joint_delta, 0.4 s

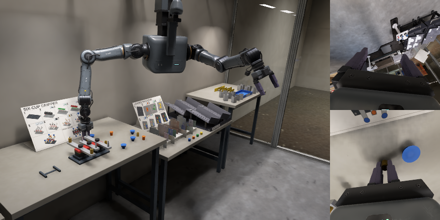R joints 13 87 -84 86 -19 1 59, 146 -626 876, 0 0 -100, -50 87 0, 17. L joints 78 8 -22 37 -18 -87 21, 807 307 1357, 43 37 -83, -9 93 36, 94. Torso joints 632. Base. Camera 1877 -743 1658, -88 36 -31, 36 93 5

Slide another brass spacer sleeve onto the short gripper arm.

R507575516580479496510483 B500500500
